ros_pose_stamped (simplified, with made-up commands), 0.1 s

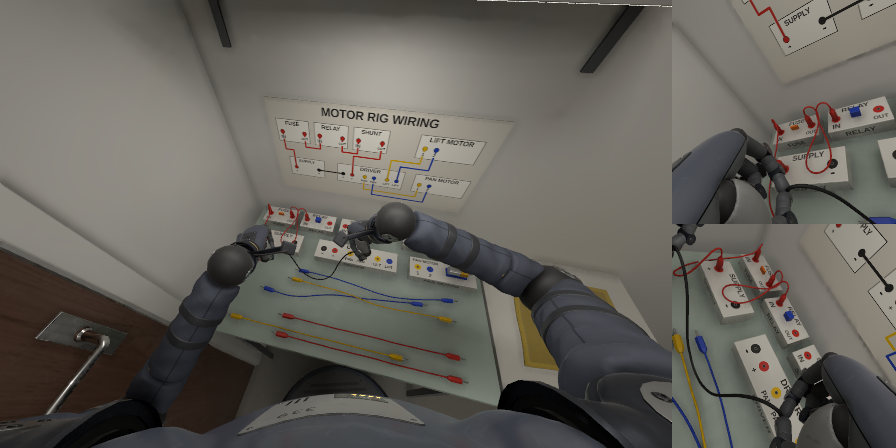R 442 -73 147, -18 1 -98, 93 33 -16, 0, tips 18 38 107, 19 52 108, 6 44 68, -10 41 61, -22 40 55. L 465 161 148, 19 -10 -98, -97 -19 -17, 0, tips 17 -40 107, 20 -52 108, 7 -45 62, -10 -43 56, -22 -42 51. Base. Camera 126 -3 676, 62 -2 -78, -4 -100 0
right_pose: {position: {x: 0.4422, y: -0.0727, z: 0.1465}, orientation: {x: -0.575, y: -0.814, z: 0.048, w: 0.074}}
right_gripper: {position: 0.0000}
right_thumb: {thumb_x: 0.0176, thumb_y: 0.0382, thumb_z: 0.1068}
right_index: {index_x: 0.0190, index_y: 0.0520, index_z: 0.1081}
right_middle: {middle_x: 0.0064, middle_y: 0.0439, middle_z: 0.0681}
right_ring: {ring_x: -0.0098, ring_y: 0.0411, ring_z: 0.0607}
right_little: {little_x: -0.0217, little_y: 0.0402, little_z: 0.0551}
left_pose: {position: {x: 0.4645, y: 0.1614, z: 0.1477}, orientation: {x: -0.763, y: 0.638, z: -0.106, w: 0.021}}
left_gripper: {position: 0.0000}
left_thumb: {thumb_x: 0.0172, thumb_y: -0.0395, thumb_z: 0.1072}
left_index: {index_x: 0.0197, index_y: -0.0522, index_z: 0.1081}
left_middle: {middle_x: 0.0068, middle_y: -0.0450, middle_z: 0.0624}
left_ring: {ring_x: -0.0101, ring_y: -0.0430, ring_z: 0.0562}
left_little: {little_x: -0.0222, little_y: -0.0416, little_z: 0.0507}
base: {forward: 0.0000, left: 0.0000, turn_left: 0.000}

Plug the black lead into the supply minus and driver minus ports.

right_pose: {position: {x: 0.4537, y: -0.0191, z: 0.1527}, orientation: {x: -0.542, y: -0.831, z: 0.004, w: 0.128}}
right_gripper: {position: 0.0005}
right_thumb: {thumb_x: 0.0184, thumb_y: 0.0431, thumb_z: 0.1040}
right_index: {index_x: 0.0200, index_y: 0.0471, index_z: 0.1052}
right_middle: {middle_x: 0.0064, middle_y: 0.0439, middle_z: 0.0691}
right_ring: {ring_x: -0.0099, ring_y: 0.0411, ring_z: 0.0608}
right_little: {little_x: -0.0207, little_y: 0.0402, little_z: 0.0561}
left_pose: {position: {x: 0.4798, y: 0.1800, z: 0.1540}, orientation: {x: -0.781, y: 0.606, z: -0.151, w: -0.022}}
left_gripper: {position: 0.0005}
left_thumb: {thumb_x: 0.0191, thumb_y: -0.0480, thumb_z: 0.1023}
left_index: {index_x: 0.0209, index_y: -0.0447, index_z: 0.1032}
left_middle: {middle_x: 0.0069, middle_y: -0.0451, middle_z: 0.0632}
left_ring: {ring_x: -0.0098, ring_y: -0.0430, ring_z: 0.0569}
left_little: {little_x: -0.0220, little_y: -0.0417, little_z: 0.0506}
